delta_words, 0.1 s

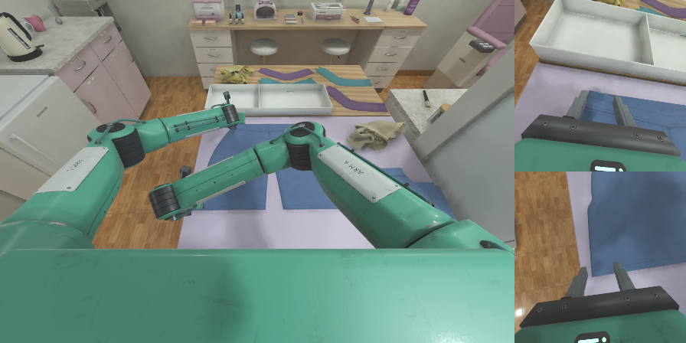R -224 612 278, 0 91 42, 100 0 1, 50. L -109 615 712, 0 71 70, 100 0 0, 50. Base. Head 0 56. Camera 1489, 0 83 55, 100 0 0

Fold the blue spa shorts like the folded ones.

R down 20 near 1 tipaway 0 L left 1 down 20 tipaway 0 B500500500
